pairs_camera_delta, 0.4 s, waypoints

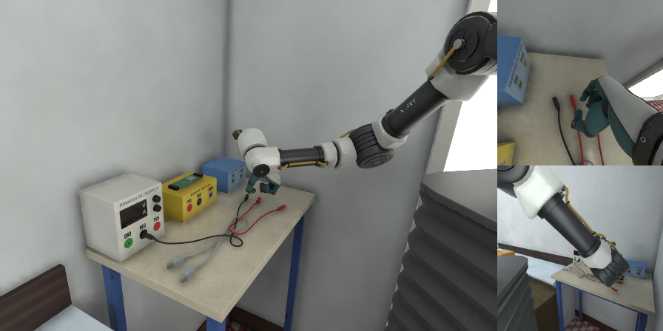R 27 91 961, -31 82 49, 81 -4 59, 10, tips 18 30 106, 17 65 108, 6 43 74, -10 40 66, -21 39 60. Camera 442, 4 -94 -33

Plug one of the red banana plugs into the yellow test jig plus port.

position x=-1 y=-2 z=-3 rotation rx=-0.6 ry=+5.0 rz=+2.5 grip=+1 thumb thumb_x=+0 thumb_y=+0 thumb_z=+0 index index_x=+0 index_y=+0 index_z=+0 middle middle_x=+0 middle_y=+1 middle_z=+0 ring ring_x=+0 ring_y=+0 ring_z=+0 little little_x=+0 little_y=+0 little_z=-1
